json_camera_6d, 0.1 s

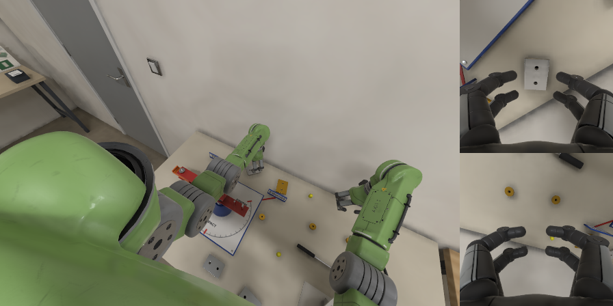R 475 218 678, 0 61 79, -98 -16 12, 28, tips 18 -22 130, 18 22 130, -18 22 130, -18 -22 130. L 129 65 953, -1 62 79, -32 -75 58, 59, tips 18 38 138, 18 -38 138, -18 -38 138, -18 37 138. Base. Camera 866, 0 -61 -79
{"right": {"position": [0.475, 0.218, 0.678], "rotation": [-0.205, 0.778, -0.594, -0.979, -0.164, 0.123], "gripper": 0.028, "thumb": [0.018, -0.022, 0.130], "index": [0.018, 0.022, 0.130], "middle": [-0.018, 0.022, 0.130], "ring": [-0.018, -0.022, 0.130]}, "left": {"position": [0.129, 0.065, 0.953], "rotation": [-0.947, 0.249, -0.203, -0.321, -0.746, 0.583], "gripper": 0.059, "thumb": [0.018, 0.038, 0.138], "index": [0.018, -0.038, 0.138], "middle": [-0.018, -0.038, 0.138], "ring": [-0.018, 0.037, 0.138]}, "base": [0.000, 0.000, 0.000]}

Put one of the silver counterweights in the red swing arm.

{"right": {"position": [0.475, 0.218, 0.677], "rotation": [-0.205, 0.778, -0.594, -0.979, -0.165, 0.122], "gripper": 0.028, "thumb": [0.018, -0.022, 0.130], "index": [0.018, 0.023, 0.131], "middle": [-0.018, 0.022, 0.131], "ring": [-0.018, -0.022, 0.131]}, "left": {"position": [0.142, 0.071, 0.967], "rotation": [-0.961, 0.225, -0.162, -0.277, -0.759, 0.589], "gripper": 0.059, "thumb": [0.018, 0.038, 0.138], "index": [0.018, -0.038, 0.138], "middle": [-0.018, -0.038, 0.138], "ring": [-0.018, 0.037, 0.138]}, "base": [0.000, 0.000, 0.000]}
